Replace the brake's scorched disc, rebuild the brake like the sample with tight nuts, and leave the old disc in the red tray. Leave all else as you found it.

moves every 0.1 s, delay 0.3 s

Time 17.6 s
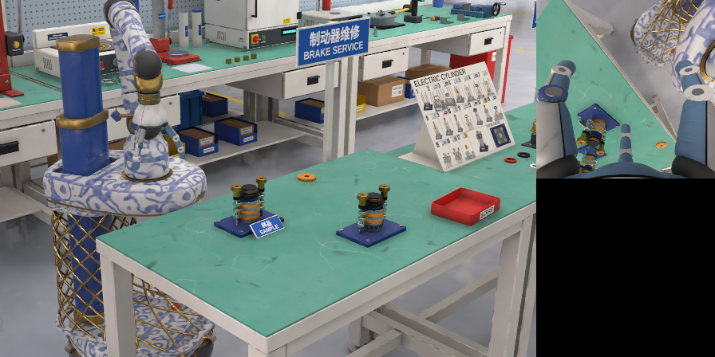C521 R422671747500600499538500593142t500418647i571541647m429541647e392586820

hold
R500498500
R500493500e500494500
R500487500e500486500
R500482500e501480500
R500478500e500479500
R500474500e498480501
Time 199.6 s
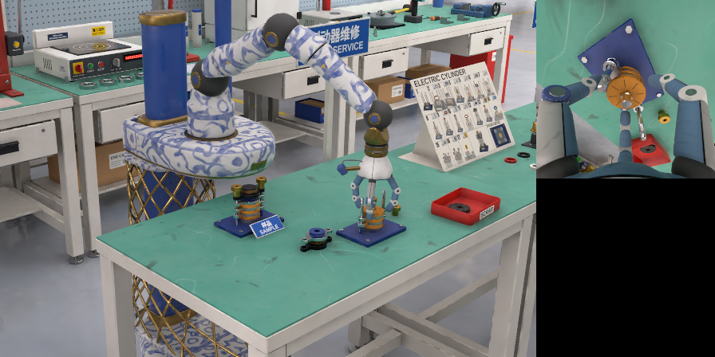C521 R570694715501600500529499596073t500456647i538522646m461522647e508585744

R499474500t500502500i498499500m502499500
R496476498t500504499i495497499m505498499
R489479494t500502500i498499500m502499500
R477488488t500505499i495497499m506497499
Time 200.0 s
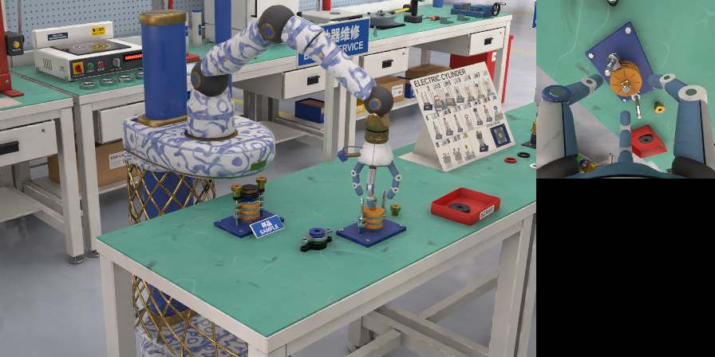C521 R570683715501600500529499596073t500456647i538522646m461522647e505579746

R464498481t500499500i501501501m499501500
R455503476t500499500
R452506474
R453513476
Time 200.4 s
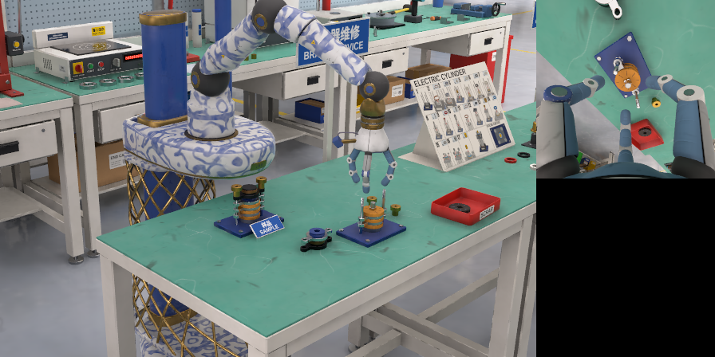C521 R562677711501600500529499596063t500460646i534520646m466520646e498574745

R459522479
R468531483
R478535488m500500501
R487529493
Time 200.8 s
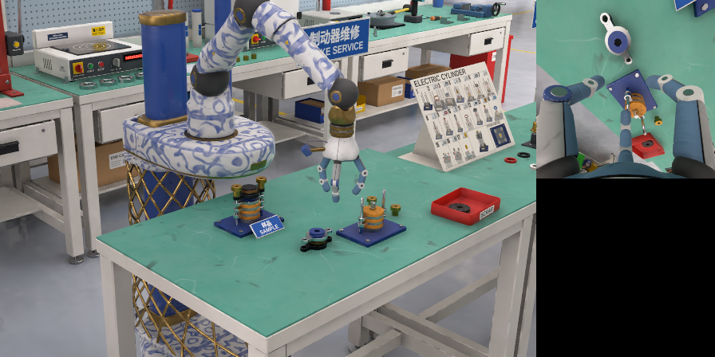C521 R541681700501600500529499596067t500458646i536521647m464521646e487573740

R492518497
R496508499499500500500
hold
hold
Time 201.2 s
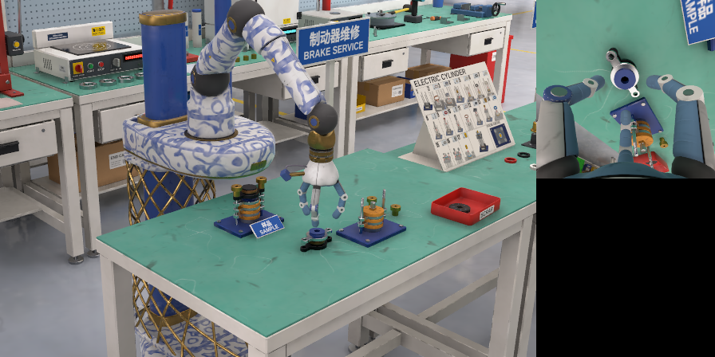C521 R533694695501600501529499596068t500458646i536521647m463521647e486578735

R500504499
R500510499
R500515499
R500518499t500502500i498498500m503498500
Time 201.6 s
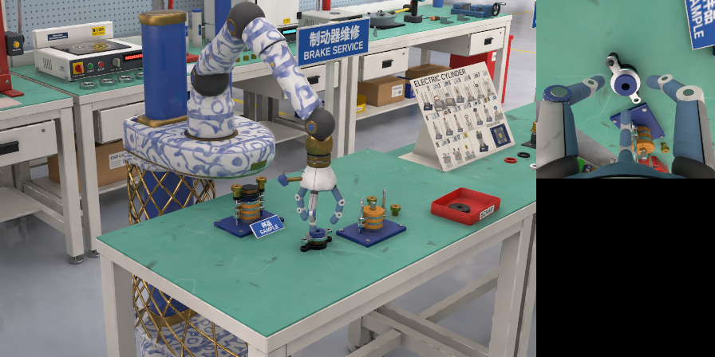C521 R532696695501600500529500596068t500458646i536521647m464521647e486578735

R500515500t500505500i496497500m505497500
R500509500i496497500
Rt500505500i495498500m505497500
R500501500t500505500i495498500m505497500
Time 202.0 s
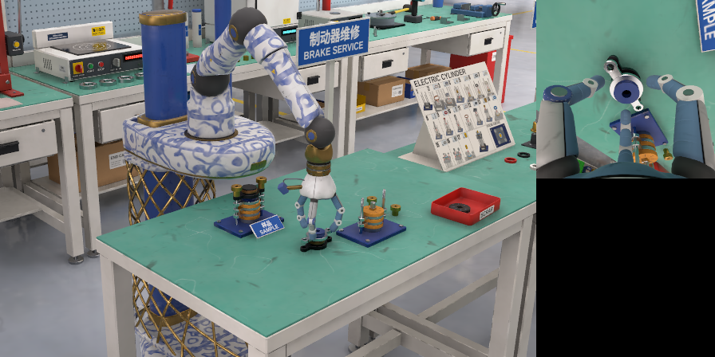C521 R532703694501600500529500596065t500459646i535520647m465520647e488583732

Ri495498500m505497500
Rt500504500i499500500m501500499
Rt500500501i499499499m502499499
Rt500507498i489494496m512494496
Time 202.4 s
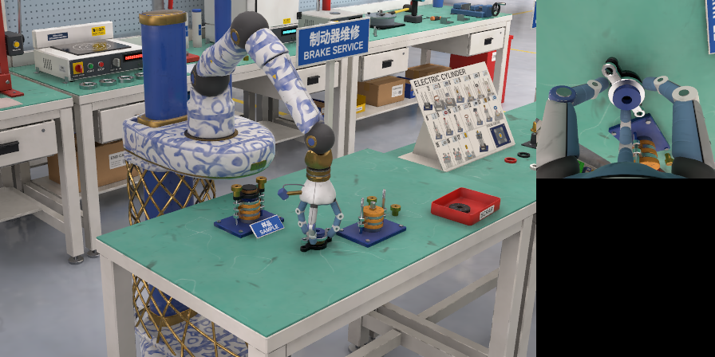C521 R532705694501600500529500596053t500466646i530518647m470517647e488583732

Rt500514495i480488492m521488492
Rt500520492i474485488m527485488
R500498500
R500495500i474487489
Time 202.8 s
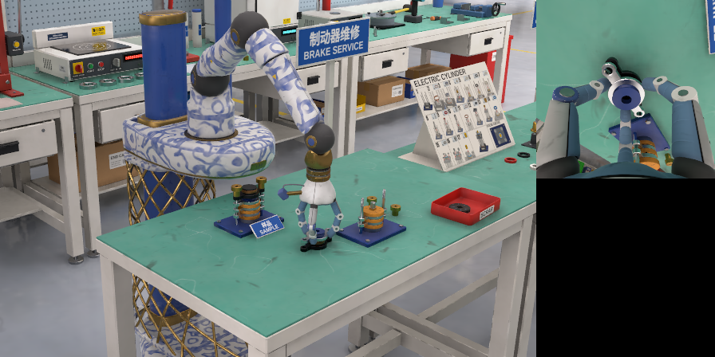C521 R532705694501600500529500596050t500468647i529516646m471516647e488583732

R500491500499500501500i474488489
R501484501
R503476502500500502500
R506468504
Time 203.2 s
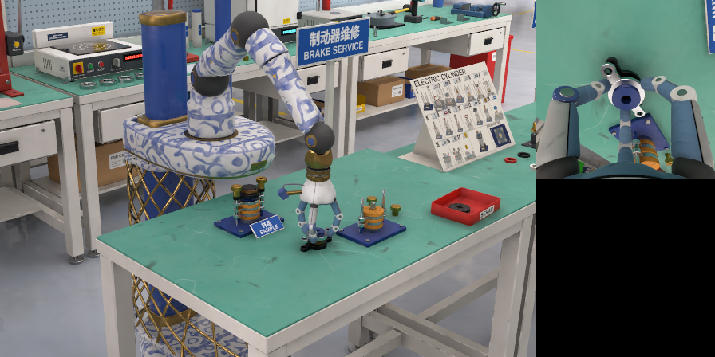C521 R532703694501600500529500596049t500469646i529515646m472516646e488582733

R511464506
R515464509499500501500
R520466511
R527474514501500499500
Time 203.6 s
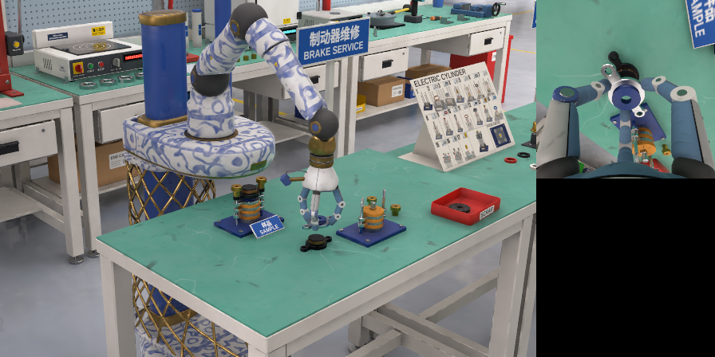C521 R534692695499600499529501596049t500469646i529516646m471516646e488576738

R532484517502500498500
R535492519501500498500
R536497520501500498500i473488489
R536499519502500498500
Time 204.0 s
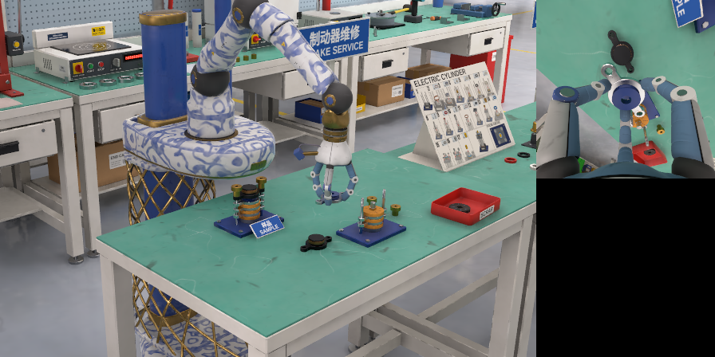C521 R544679701499600499529501596049t500469646i529516646m471516646e491572743

R535500518502501497500
R530501516501501497500
R523501513501500497500
R514503508500500500500m527488488
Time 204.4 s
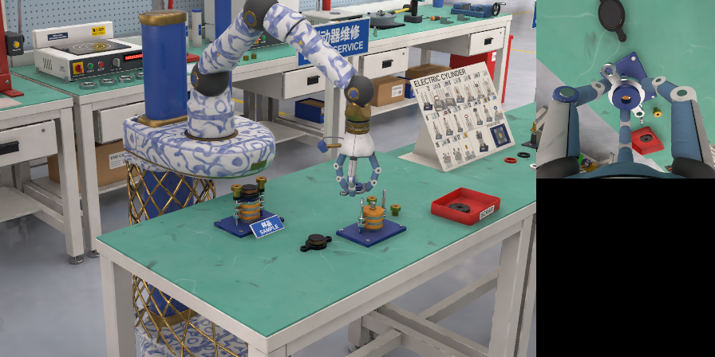C521 R561678710502600501529498596049t500469646i529516646m471515646e499575745

R506505503498500503500
R502504501498500503500
hold
hold
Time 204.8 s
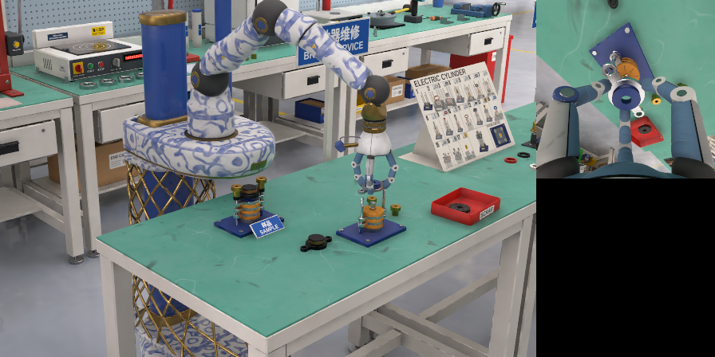C521 R569680714503600502530498595049t500469646i529516646m471516646e504578746

hold
hold
R500503500500499500500
R500507500
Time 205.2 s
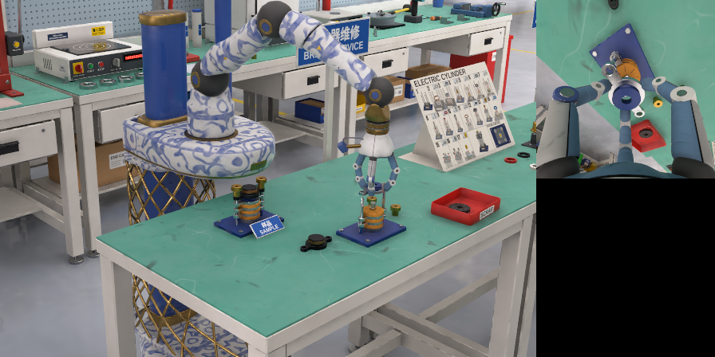C521 R569681714501600500530499595049t500469646i529516646m471516646e505579746

R501510500
R500512500
R500514500
R499515500
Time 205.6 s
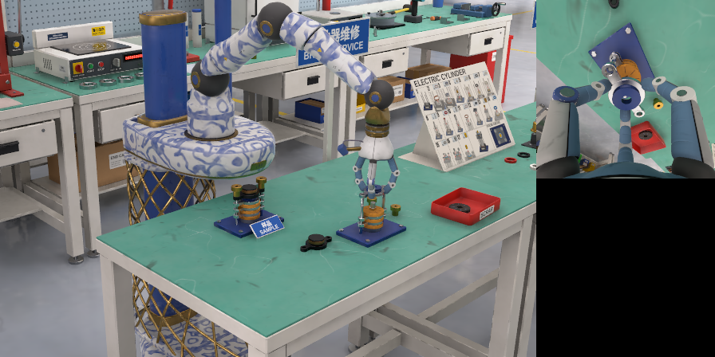C521 R570684714501600500529499596049t500469646i529516646m471516646e505580746

R500514500
R500513500i473488488m527488488
R500510500
R499507500
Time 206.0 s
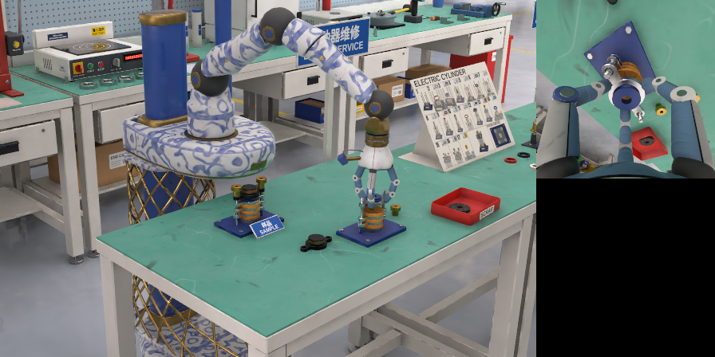C521 R570690714501600500529499596049t500469646i529516646m471516646e507584744

R499503500
hold
R500500500
hold
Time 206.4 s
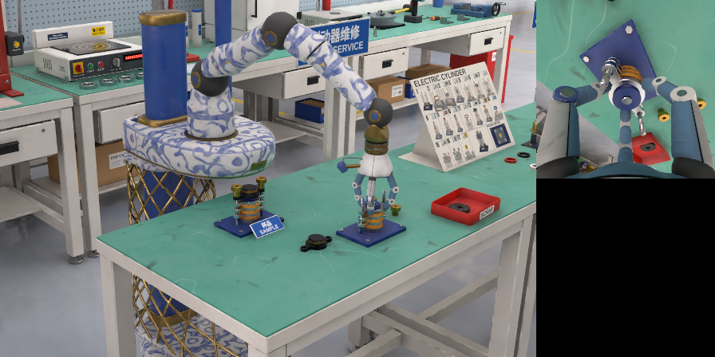C521 R570694714501600500529499596048t500469646i529517646m471516646e508585743

Rt500513495i479491492m521491492
Rt500505499i493497498m507497498
Rt500499500i501500500m499500500
Rt500499500i501501500m499500500
R500500500t500498500i501501500m499501500
Rt500498500i501501500m499501500
Rt500494500i504503500m496503500
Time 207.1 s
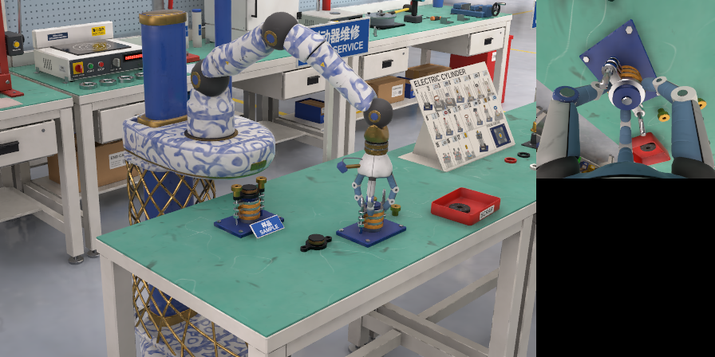C521 R570694714501600500529499596053t500467646i531518647m469517647e508585743

Rt500492500i507504500m494504500
Ri505503500m495503500
hold
R500499500
R500494500
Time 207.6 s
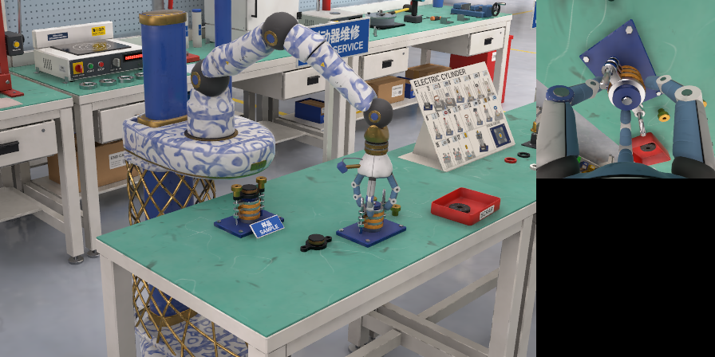C521 R570694714501600500529499596066t500459646i536521647m464521647e508585743

R500487500
R499480500
R499476500t500502501i498499500m502499500
R500474500t500504501i496497500m504497500
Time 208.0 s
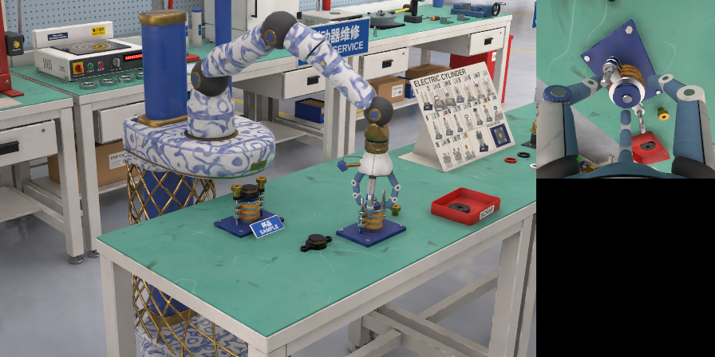C521 R570691714501600500529499596068t500459646i537521647m463521647e507584744

R499475499t500504500
R492479496t500504500i496498500m504498500
R482485491t500506499i493496499m507496499
R469494484t500501500i498499500m502499500
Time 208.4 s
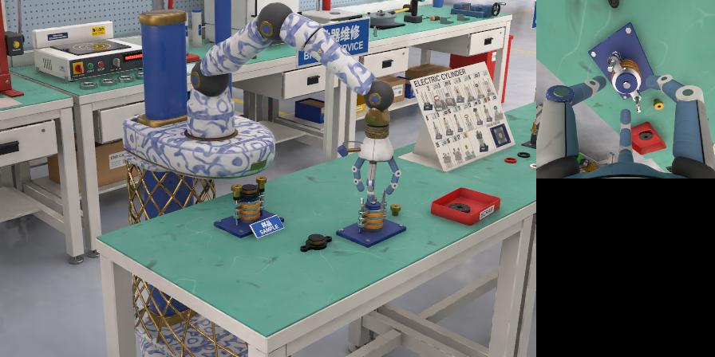C521 R569680714501600500529500596061t500462647i534519647m466519647e504579746

R458501478500501500500
R453505475
R451509475500501501500
R455520477
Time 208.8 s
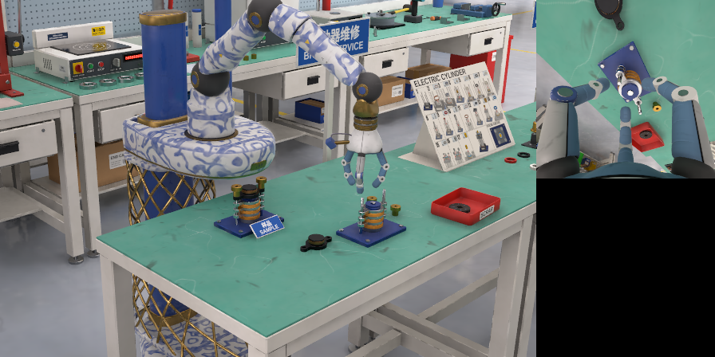C521 R557677707501600500530500595054t500465646i530517646m470517646e496573745

R463532481
R474539486500501500500e498514486
R483540491
R491529496
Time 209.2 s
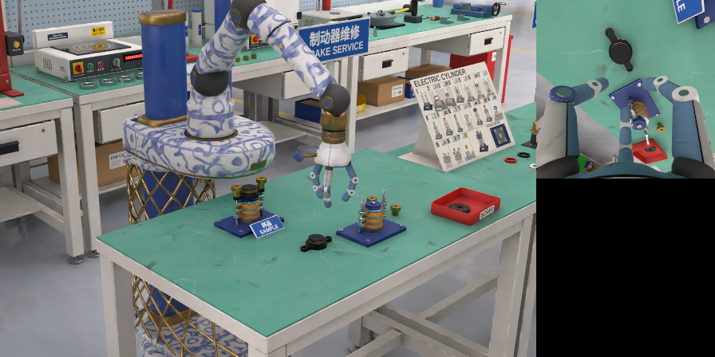C521 R537686698501600500531500595055t500464647i531518647m469518647e487574739

R495518498
R497508499
hold
hold
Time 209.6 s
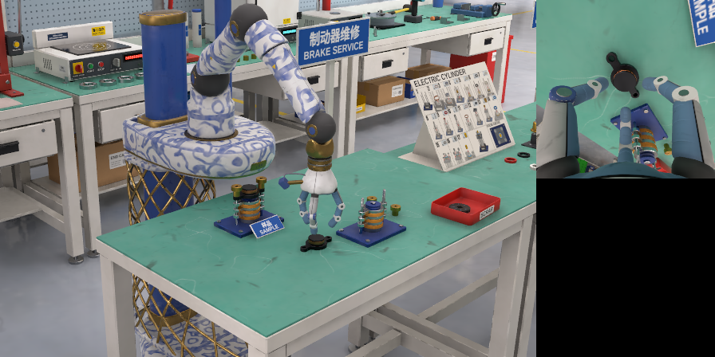C521 R532699695501600500532500595055t500464647i531518647m469518647e488580734

hold
R500503499
R500507498
R500511499
R500513500t500503500i498499500m502499500
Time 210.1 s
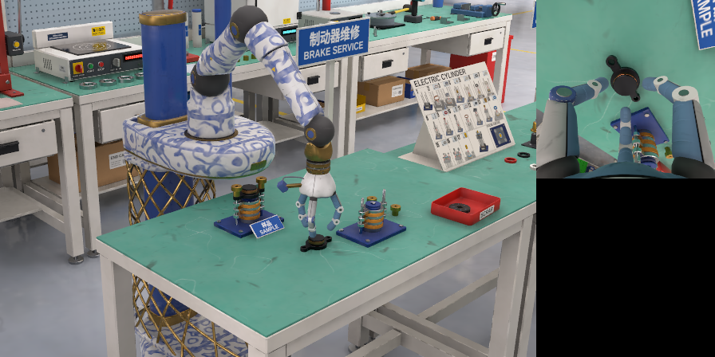C521 R532700695501600500532500595055t500464647i531518647m469518647e488581734

R500511500t500505500i496498500m504498500
R500507500t500505500m504498500
R500503500t500505500i496498500m504498500
Rt500505500i496498500m504497500
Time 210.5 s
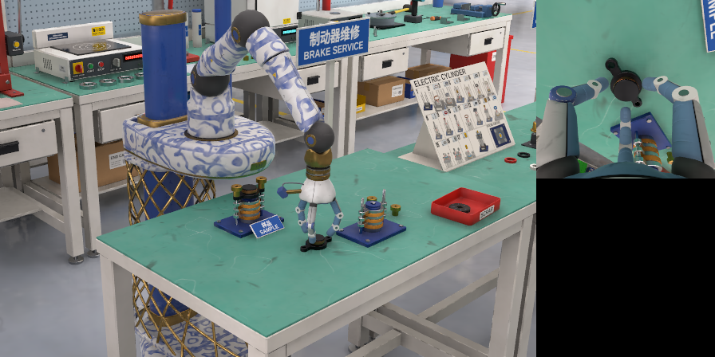C521 R532705694501600500532500595053t500466647i530517647m470517647e489584732

Rt500505500i496497500m504497500
Rt500505500i496497500m504497500
Rt500505500i499499500m500500499
Rt500507497i491495496m510495496
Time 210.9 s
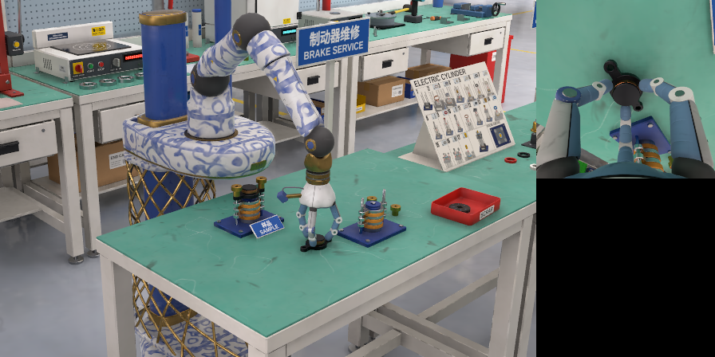C521 R532707694501600500532500595042t500472647i525515647m475514647e490584732

Rt500514494i482490491m520489491
Rt500514494i481489491m520488491
R500499500m519489491
Ri482491491
R500498500
